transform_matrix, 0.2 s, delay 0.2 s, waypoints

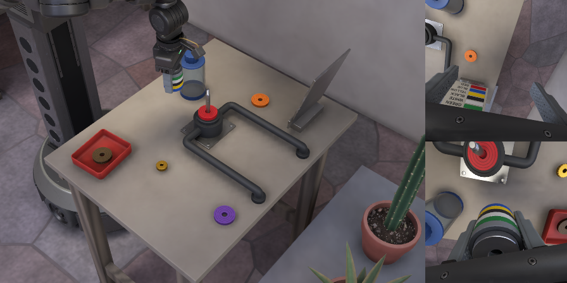R 522 -70 159, 0 0 -100, 34 -94 0, 54. L 591 250 326, 0 0 -100, 0 100 0, 110. Base. Camera 1276 -863 1119, -41 53 -74, 79 62 0
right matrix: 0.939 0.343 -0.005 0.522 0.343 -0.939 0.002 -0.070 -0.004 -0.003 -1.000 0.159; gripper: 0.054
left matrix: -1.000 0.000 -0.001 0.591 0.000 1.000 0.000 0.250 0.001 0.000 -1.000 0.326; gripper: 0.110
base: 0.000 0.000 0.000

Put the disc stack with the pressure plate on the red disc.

right matrix: 0.939 0.343 0.005 0.594 0.343 -0.939 0.002 -0.042 0.005 0.000 -1.000 0.203; gripper: 0.044
